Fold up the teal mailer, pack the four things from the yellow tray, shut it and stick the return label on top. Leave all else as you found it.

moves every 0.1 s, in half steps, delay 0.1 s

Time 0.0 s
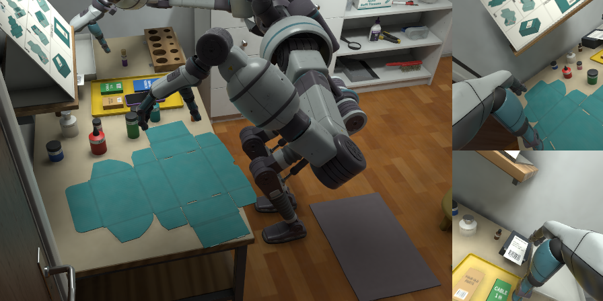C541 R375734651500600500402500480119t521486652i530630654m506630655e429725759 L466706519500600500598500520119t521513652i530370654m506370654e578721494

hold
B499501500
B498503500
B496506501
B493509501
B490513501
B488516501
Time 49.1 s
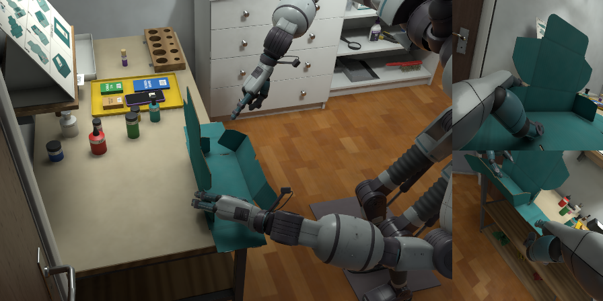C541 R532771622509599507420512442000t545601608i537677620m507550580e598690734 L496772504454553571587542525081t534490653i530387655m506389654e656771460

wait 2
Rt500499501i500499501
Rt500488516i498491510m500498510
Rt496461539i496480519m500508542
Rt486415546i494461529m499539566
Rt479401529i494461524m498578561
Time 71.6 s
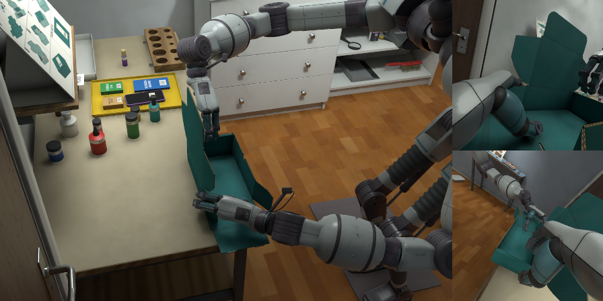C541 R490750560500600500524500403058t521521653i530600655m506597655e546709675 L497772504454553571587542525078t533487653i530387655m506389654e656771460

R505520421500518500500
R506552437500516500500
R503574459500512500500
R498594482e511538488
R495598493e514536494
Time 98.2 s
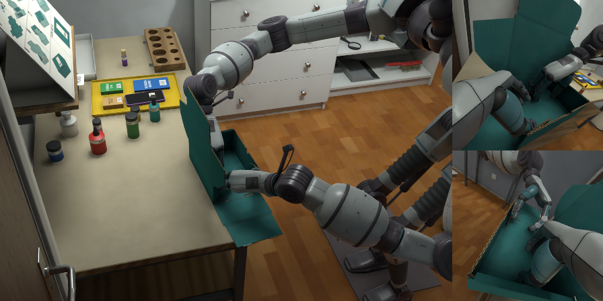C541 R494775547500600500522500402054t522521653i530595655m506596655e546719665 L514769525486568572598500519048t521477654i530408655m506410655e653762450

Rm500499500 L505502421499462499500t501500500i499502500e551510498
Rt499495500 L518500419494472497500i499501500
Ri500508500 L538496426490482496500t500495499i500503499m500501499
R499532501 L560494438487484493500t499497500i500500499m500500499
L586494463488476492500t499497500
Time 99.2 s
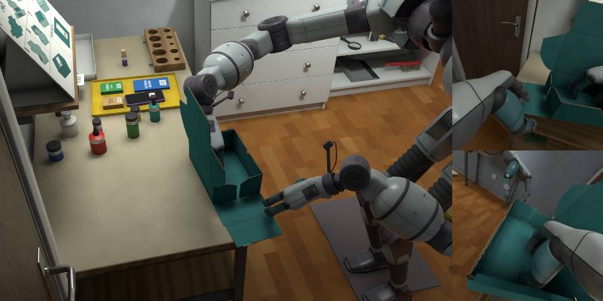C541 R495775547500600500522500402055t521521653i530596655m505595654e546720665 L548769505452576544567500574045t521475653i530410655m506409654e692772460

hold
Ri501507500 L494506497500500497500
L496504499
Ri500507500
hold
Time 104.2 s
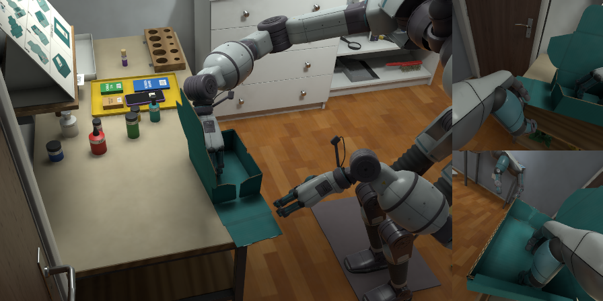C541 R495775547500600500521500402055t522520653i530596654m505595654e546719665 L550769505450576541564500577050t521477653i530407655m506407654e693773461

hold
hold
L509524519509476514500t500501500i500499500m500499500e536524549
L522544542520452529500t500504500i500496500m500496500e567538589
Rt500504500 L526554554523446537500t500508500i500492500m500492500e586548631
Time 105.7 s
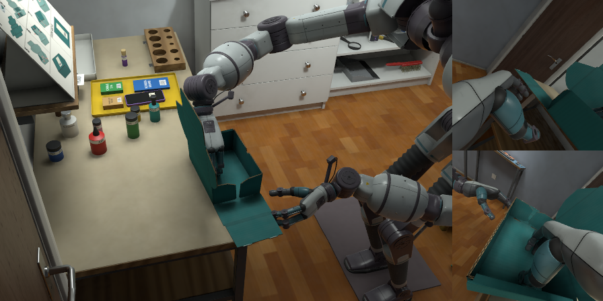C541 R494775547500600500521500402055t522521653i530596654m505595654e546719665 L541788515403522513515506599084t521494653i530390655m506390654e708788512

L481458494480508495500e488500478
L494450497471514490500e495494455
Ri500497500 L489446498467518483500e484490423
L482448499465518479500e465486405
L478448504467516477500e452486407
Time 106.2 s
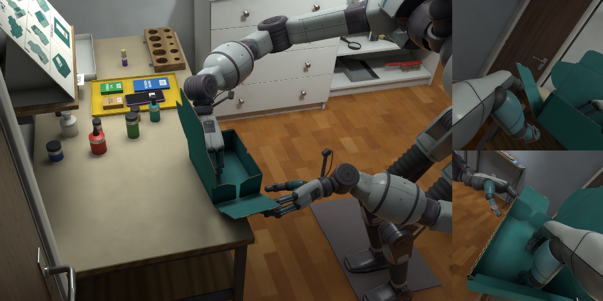C541 R495775547500600500521500402055t521520653i530596654m505594654e546719665 L536775514408536517528528592084t521494653i529390655m506390654e700787497

L476450508468514479500i501500500e443486420
L475450510468512481500
L475452512467514483500
L475454512466516487500i502499500
L476456511464516489500e443474432
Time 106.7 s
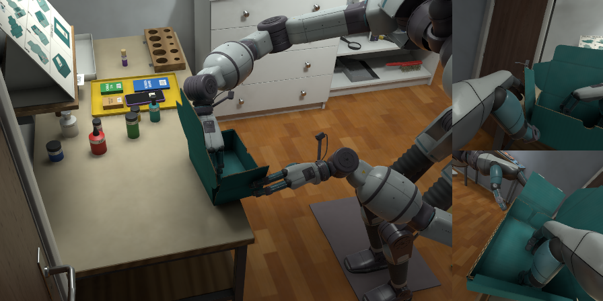C541 R494775547500600500521500402055t522520653i530596654m505594654e546719665 L531762517417554513544549576084t521494653i530390655m506390654e685784480

L478460509467516491500e446472434
L483474506479512494500e466480458
Le488492484
hold
Li499500500
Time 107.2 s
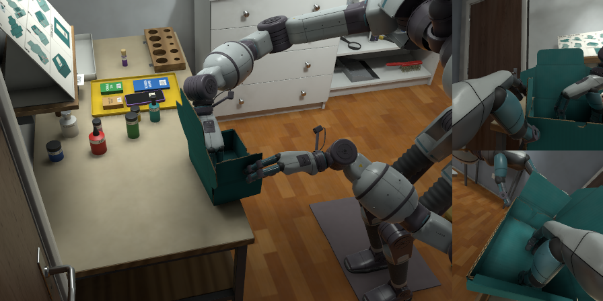C541 R494775547500600500521500402055t522520653i530596654m505594654e546719665 L528757518420560510551558563084t521494653i531389655m506390654e677780471

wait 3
L494504500i500501500
L494504500500500500500
hold
hold
L489500506488514492500
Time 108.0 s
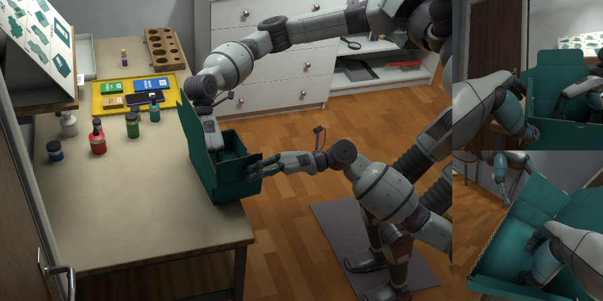C541 R494775547500600500521500402055t522520653i530596654m505594654e546719665 L528757518420559510551558563084t521494653i530390655m506390654e677780471

L482496513477530484500e460448411
L476494514475540480500e444426386
L476498514479542475500e440416388
L476502514485542469500e432406394
L475506512490542466500i502501500e428398401
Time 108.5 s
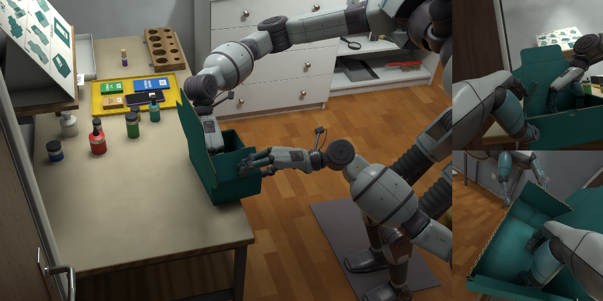C541 R495775547500600501521500402055t521520653i530596654m505594654e546719665 L525756521432571517571559539084t521494653i529389654m506390654e667767452

L476512508497540462500
L478518504505538456500
L480522501515536454500
L480526495525530455500i499500500m500502501
Rt500502500i500497500 L484538491536524455500
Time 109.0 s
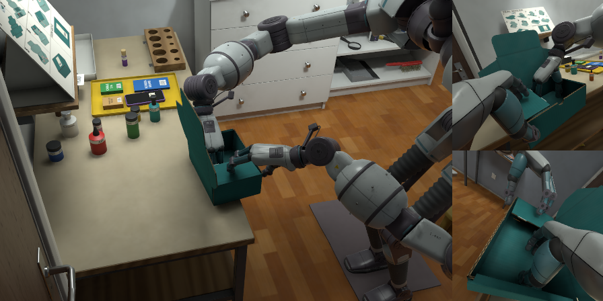C541 R494775547500600500521500402054t521521653i530596654m505593654e546719665 L522758524466588534594532510085t521494653i531390654m506387653e649743433

L487532485541522459500m499504501
Ri500498500 L498518485516530474500
L505504488487544491500
Ri500498500 L504500487469556501500m499503500
Rt500503500i500497500 L492502479461562507500
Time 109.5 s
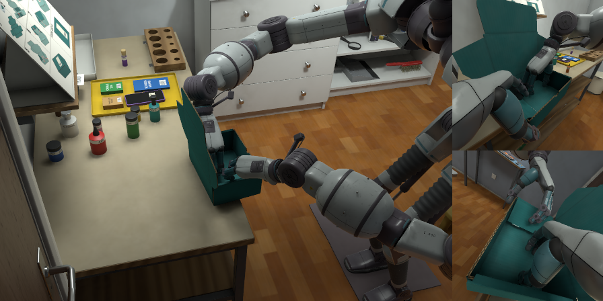C541 R495775547500600500521500402054t521520653i530596654m505594654e546719665 L523763522504588547598506480084t521494653i530390654m506388655e639728426

L483506477459566512500m499504500
Rt500504500 L476512478461568516500
L472520480465570517500
L470528483470570518500
L471538484477566517500
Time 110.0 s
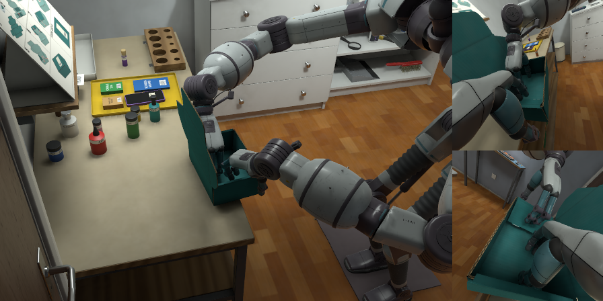C541 R494775547500600500521500402054t521521653i530596654m505594654e546719665 L519765516507599511567503426083t521494653i530390654m505391655e624722430

L474544487485558513500m500501500
L483532492492536506500e474500517
L491516498496514502500m500500499
hold
Lm500500499
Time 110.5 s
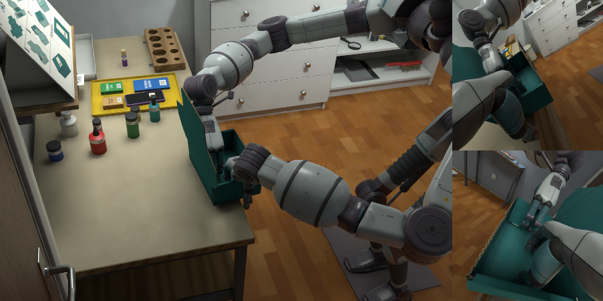C541 R494775547500600500521500402054t522521653i530596654m505594654e546719665 L515771513500600500538500407083t521494653i530390654m505391655e619722434

Lm501500500
hold
Lt503483500
Lt503474501
Lt502475501
Lt502478499
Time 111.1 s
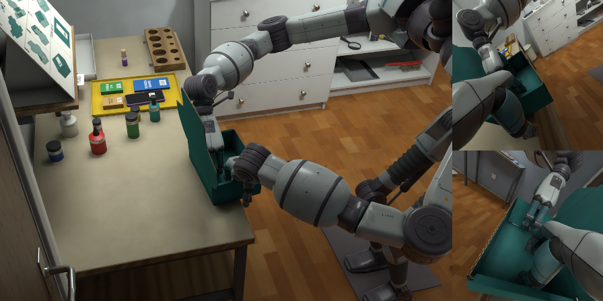C541 R494775547500600500521500402054t522521653i530596654m505594654e546719665 L515771513500600500538500407071t523481654i530390654m506390654e619723434

Lt503478498
Lt503480497
hold
Lt501493499
L496504499t501487496
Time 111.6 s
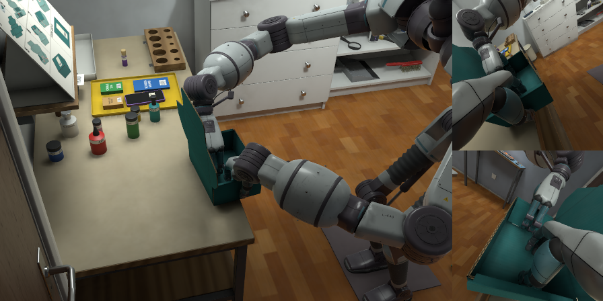C541 R494775547500600500521500402054t522521653i530596654m505594654e546719665 L515771513500600500538500407042t526452653i530390654m506390654e619723434

Lt501484494
Lt499483494
Lt499483493
Lt498484493
Lt497485493
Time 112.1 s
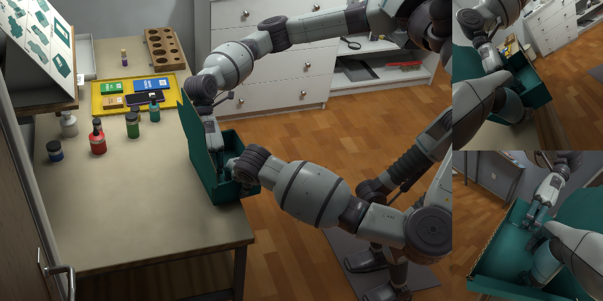C541 R495775547500600501521501402055t521520653i530596654m505594654e546719665 L516772512500600500538500407037t526447652i530389654m506390654e619722434

Rt500504500
hold
Lt494499499i500516500m500513500
Lt494498499m500513501
Rt500504500 Lt494496498
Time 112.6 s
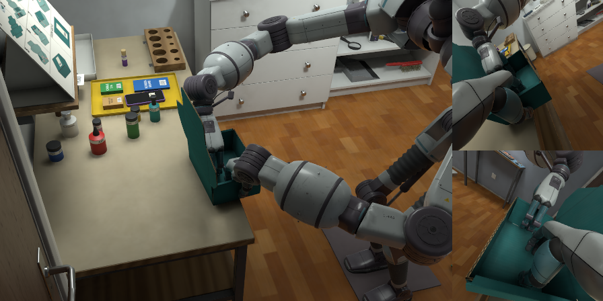C541 R494775547500600501521501402055t521520653i530595654m505594654e546719665 L516772512500600500538500407034t524446651i530392655m506392654e619723434

Lt496491496m500506500
Lt497488495m500506500
Lt497486494m500507500
Lt498484493m500507500
hold
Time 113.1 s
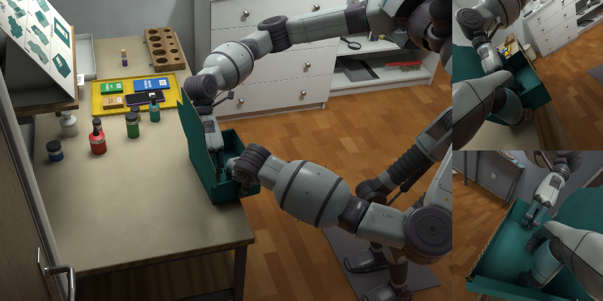C541 R494775547500600501521501402055t521520653i530595654m505594654e546719665 L516772513500600500538500407024t521448651i530403655m506404656e619723434

Lt496497500
Lt496494499
Lt497491498
Lt498487496i500504500
Lt499486494i500507499
Lt503493497m500508497
Lt504481492i500516497m500512496
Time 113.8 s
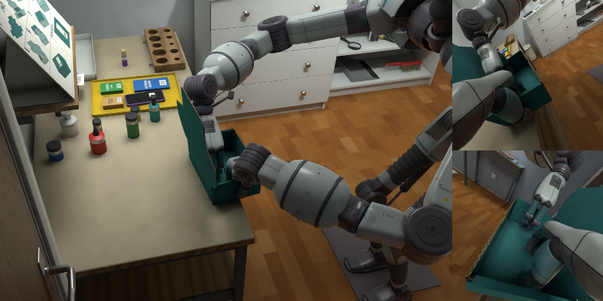C541 R494775547500600501521501402055t521520653i530595654m505594654e546719665 L516772513500600500538500407023t519448652i530405654m506405656e619722434

Lt506471486i500522496m500516495
Lm500514496
Lt504470486i499518496
Lt504470486
Lm500505499
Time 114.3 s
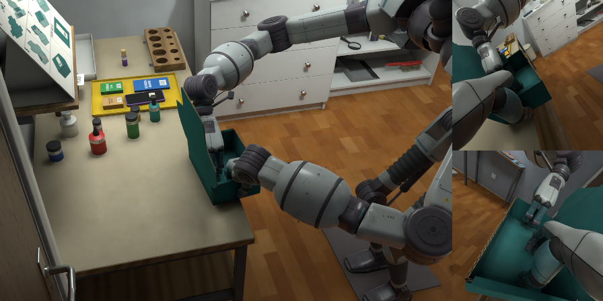C541 R494775547500600501521501402055t521519653i530594654m505594654e546719665 L516772512500600500538499407006t522444650i530418653m506417652e619723434

Li500509498m500505499
L493498507503500500500t503474487
L493498507506500503500
L493498505510500504500t502473487i500511497m500506498
Rt501504500i500501501 L494498503510500504500
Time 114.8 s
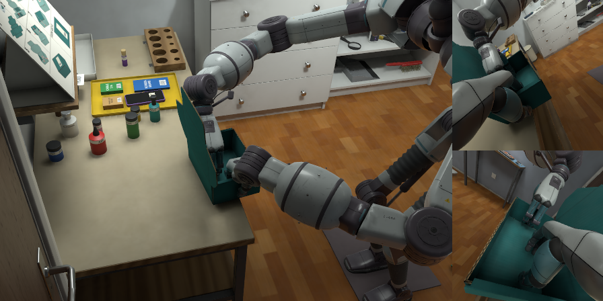C541 R494775547500600501521501402055t521519653i530593654m505594654e546719665 L516772512499600503538503407004t522442650i530418653m506418653e620723433

L494496503510500504500
L494496503510500504500m501507498
L494494503512500505500
Rt501504500 L494494503512500505500
L494494503512500505500
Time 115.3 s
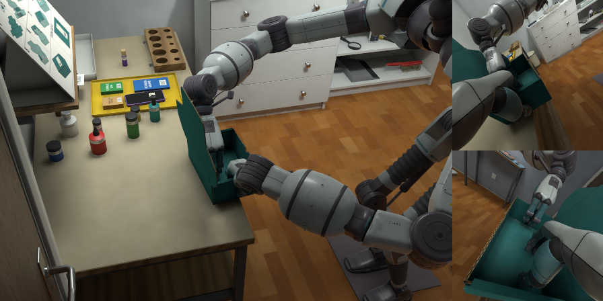C541 R494775547500600500521500402055t521518653i530592654m505594654e546719665 L516772512496599510538511408004t522441651i530418653m506417653e623725433

L494492503512500505500
L494492503512498505500
L494490503512498505500t501475487
L494490503512500505500
Rt501504500 L494492503512500505500m500509496
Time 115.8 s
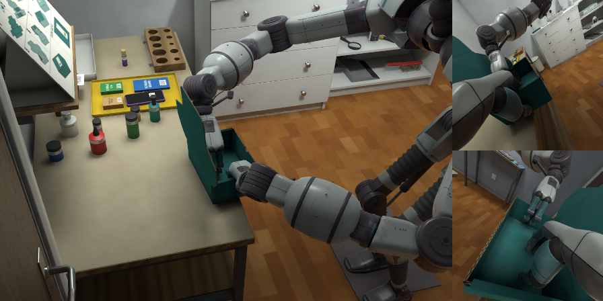C541 R494775547500600500521500402055t521518653i530592654m505594654e546719665 L516772512493598519538520410004t521441651i530417653m506417654e627728432

L493490502512500505500
L496490502512500505500
L494490503510500504500
hold
hold
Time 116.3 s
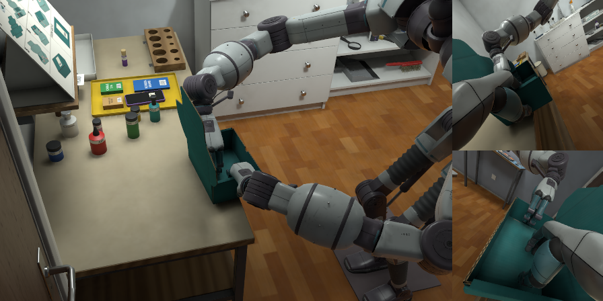C541 R494775547500600500521500402055t521518653i530592654m505594654e546719665 L516772512490596525537527411004t521441651i530417653m506417653e630731432

Lt501476488
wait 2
L493492505493500499500
L492494506483500495500
L492494506478500491500e466468499
L492496506478500491500e463468502
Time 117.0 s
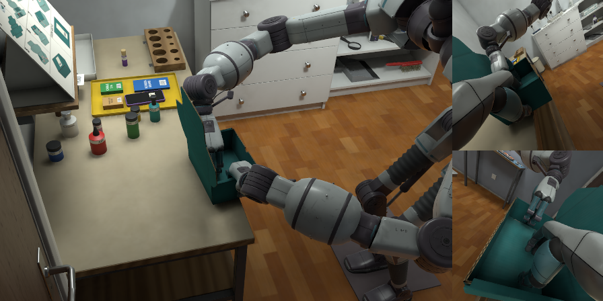C541 R494775547500600500521500402055t521518653i530592654m505594654e546719665 L516772512493598517538518409004t521441651i530417653m506417653e628729432

L492500506477500490500e462472506
L492502506476500491500t500475488i500513496m500511496e461476510
L490506505474500490500e459478512
L492510503475500488500e458478516
L490514502475500488500
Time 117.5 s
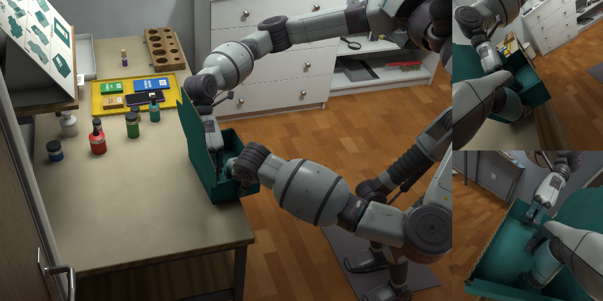C541 R494775547500600500521500402055t520518653i529592654m505595654e546719665 L516772512502600496538495408003t521442651i530418653m506418653e618722434

L492516500477500490500
L493518499483500492500t499473487m501509497
hold
hold
Lt505471485i500514496m500507498
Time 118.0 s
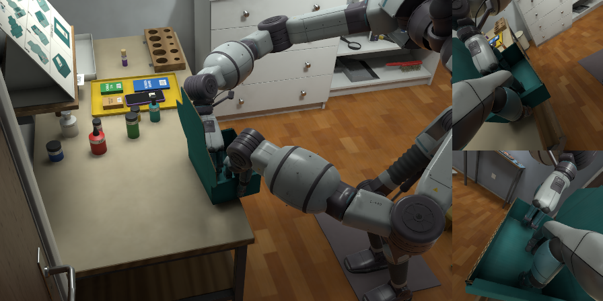C541 R494775548500600500521500402055t520519653i529593654m505595654e546719665 L515771513507598483537482409004t521443652i530419652m506418652e611718437

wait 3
Lt502478490i499511497m500506499
Lt501492497i500504499m500502500
Lt500501500i500499500m500499500
hold
Li500499500m500499500
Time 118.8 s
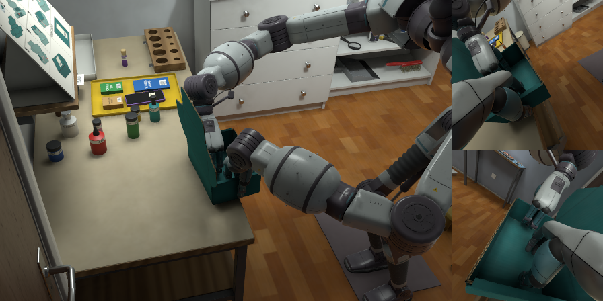C541 R494775548500600500521500402055t520519653i529593654m505595654e546719665 L515772513507598483537482409006t522444652i530418653m506418652e611718437

Lt500500499m500499500
Lt500503500i500498500m500497500
Lt500511500i500492501m500492501
Lt500519501i500485501m500487501
Lt500520501i499485501m500490501
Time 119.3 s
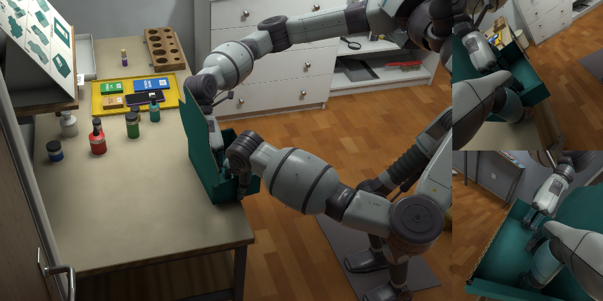C541 R494775547500600500521500402055t520519653i529593654m505595654e546719665 L515773512508598482537481409014t522448652i530414653m506413653e611718437

Lt499516501i499485501m500496501
Li499487502m500501501
Lm500503501
Lt500502500i500489501m500503500
Lm500503500
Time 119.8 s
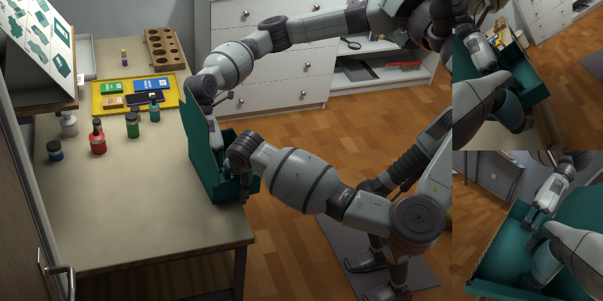C541 R494775547500600500521500402055t520518653i529592654m505595654e546719665 L515772512508598483537481409045t521469653i529402655m506406654e611718437

Lm500503500
Lm500503500
Lm500503500
Lm500503500
hold
Lm500503500
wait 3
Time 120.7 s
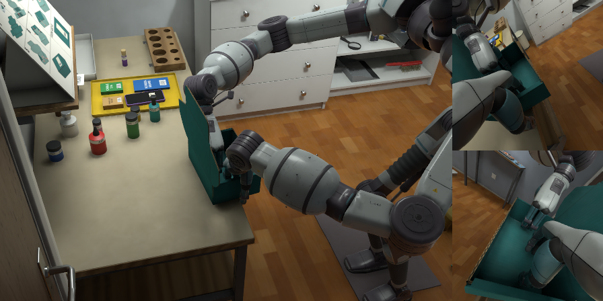C541 R494775547500600500521500402055t520518653i529593654m505595654e546719665 L515772512507598483537481409043t521470653i530400655m505413655e611718437

Li501493501
Li501494501m499501500
hold
hold
Li500494500
Lm500501500
L497512500i500495500
Lm501502500
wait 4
Li501495500m500501499
hold
Li500496500
Li500496500
hold
hold
Lm499500500
hold
Li500497500
hold
hold
Li500497501m501500500
hold
hold
hold
Li500497500
hold
L496508502504500501500
L494504503512500505500i500498500
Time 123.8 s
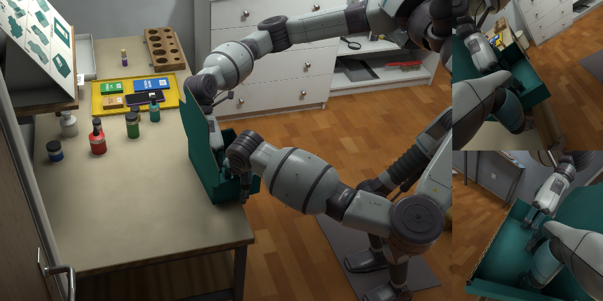C541 R494775547500600500521500402055t520518653i529593654m505595654e546719665 L515772512507598483537482409042t521470653i530401655m506414654e611718437

L493500505516500506500
L493498505516500506500i500501500
L493496505516500506500i500503500
L493496505514500505500i500504500
L494498503510500504500i500504500
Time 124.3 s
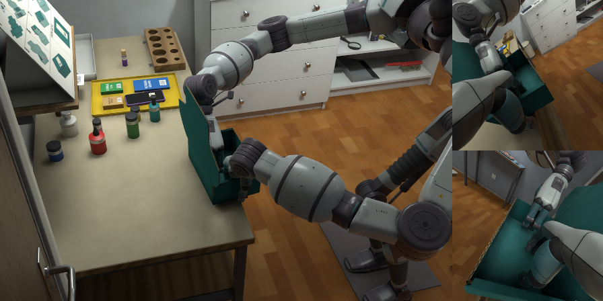C541 R494775547500600500521500402055t520518653i529593654m505595654e546719665 L514771514502600497538497408042t521470653i530401655m506414654e615722436

Li500504500
Li500504500
hold
Li500503500
Li500503500
L499506499i500503500
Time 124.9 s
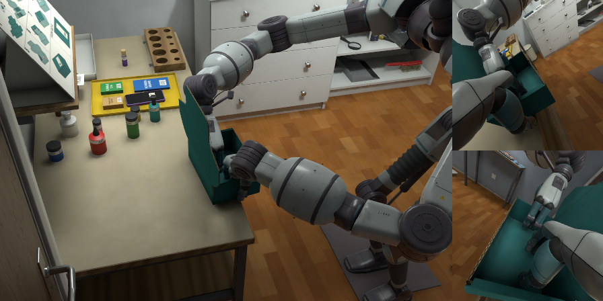C541 R494775547500600500521500402055t520518653i529593654m505595654e546719665 L514771515500600500538500407039t521470653i530407655m506414654e617723435

Li500503500
Li500503500
Li500503500
Li500503500
hold
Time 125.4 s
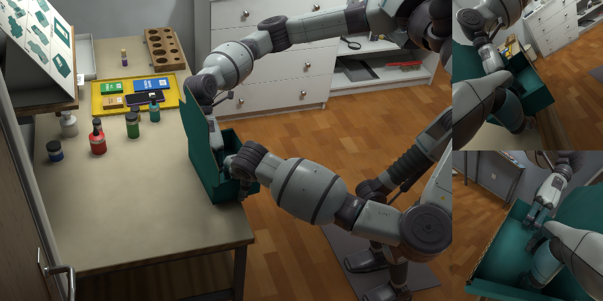C541 R494775547500600500521500402055t520518653i529593654m505595654e546719665 L514771515500600500538500407037t521470653i530412655m506414654e617723435

L496486499
L494454497i500501500
L494430495e490464488
L495426490
L501438479
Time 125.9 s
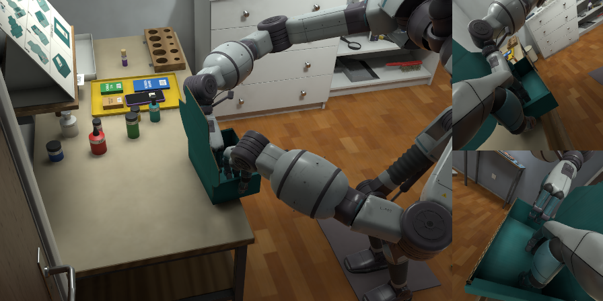C541 R494775547500600500521500402055t521518653i529593654m505595654e546719665 L513760514500600500538500407036t521470653i530414655m506414654e616719434

L506456464
L508482464
L503510479
L497524494
L496528499
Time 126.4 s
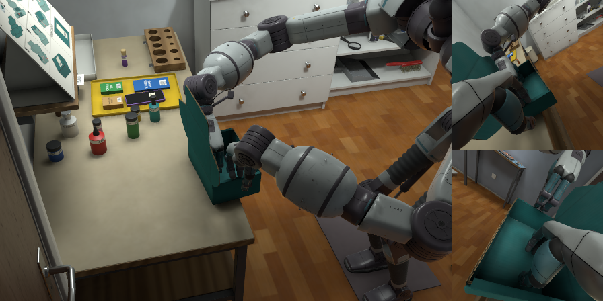C541 R494775547500600500521500402055t520518653i529593654m505595654e546719665 L515753508500600500538500407035t521470653i530415654m506414654e618715430

L497528497
L497528494i500498501
Li500497501
hold
Li500496501
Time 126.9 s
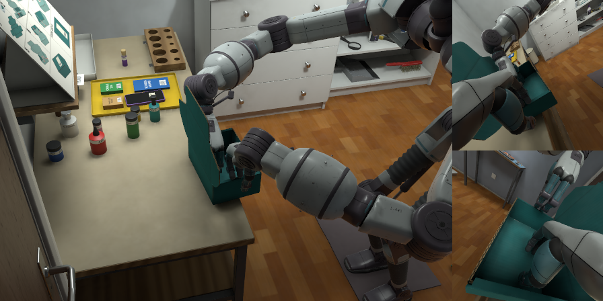C541 R494775548500600500521500402055t520519653i529593654m505595654e546719665 L515754508500600502538502408035t521470653i530416654m506414654e619716430

L497532494
L497538494m499500500
L498546493494498497500i501496502m499500501
L500552492i501495502
L500554492
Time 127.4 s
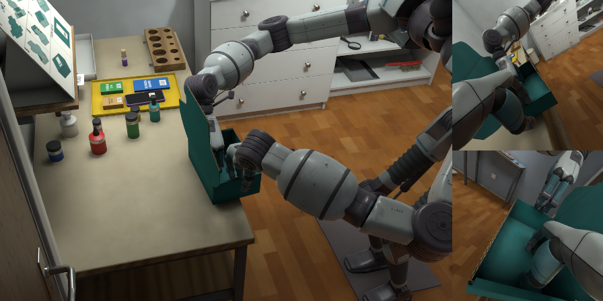C541 R494775548500600500521500402055t520519653i529593654m505595654e546719665 L515754508499600503539503408035t521470653i530416654m506414654e619716430

L500556492
Li501494502
Li501494503
Li501493503
L498548493m500499502
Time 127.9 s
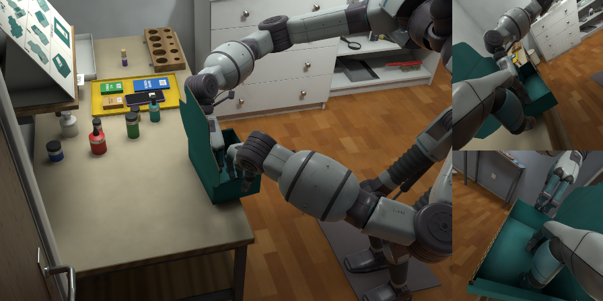C541 R495775548500600500521500402055t519519653i529593654m505595654e546719665 L515754508498600504539505408035t521470653i530416654m506414654e620717430

L496536496
L496522499i501493502
L496508502i500493502e487486502
L494504503e489484500
L493504505i500496500
